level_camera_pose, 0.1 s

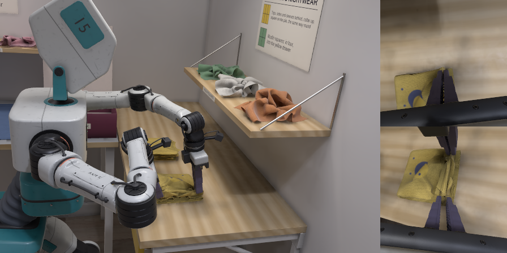R -45 668 1086, 29 89 36, 30 27 -92, 13. L 91 668 1129, 17 98 9, 31 4 -95, 3. Base. Camera 1504, 3 36 93, 100 -9 0
R489667521529589536530527408013 L523667532517598509531504405003 B500500500

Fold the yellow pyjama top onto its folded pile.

R489667521529589536530527408018 L523667532517598509530504405018
